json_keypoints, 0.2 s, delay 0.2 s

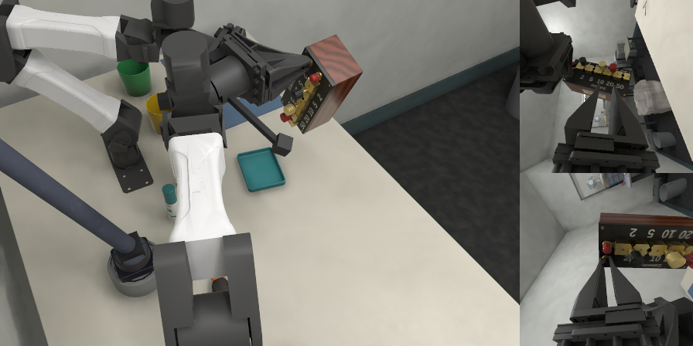R 329 -5 380, 97 24 3, 0 13 -99, 11. L 273 70 291, 57 -82 -5, 19 20 -96, 21. Camera 14 -513 831, 28 59 -76, 90 -44 -1
{"right": {"points": [212.2, -33.1, 376.9, 328.8, -6.6, 395.7, 328.6, -2.6, 364.6]}, "left": {"points": [204.0, 168.5, 297.4, 277.0, 74.5, 271.6, 268.9, 66.4, 311.4]}}

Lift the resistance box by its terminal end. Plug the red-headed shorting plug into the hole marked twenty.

{"right": {"points": [208.4, -43.6, 376.2, 328.2, -32.5, 369.6, 324.8, -29.4, 348.7]}, "left": {"points": [202.0, 173.8, 290.0, 269.5, 78.0, 253.8, 255.1, 63.7, 300.0]}}
